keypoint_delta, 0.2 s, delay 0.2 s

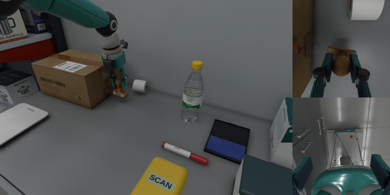R -115 163 -194, 0 100 0, -50 0 -87, 96. L -111 327 634, 7 98 18, 93 0 -37, 29. Camera 417, -1 53 85, 100 2 0

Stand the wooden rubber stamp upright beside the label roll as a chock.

R500500500 L505502504493500503507500497
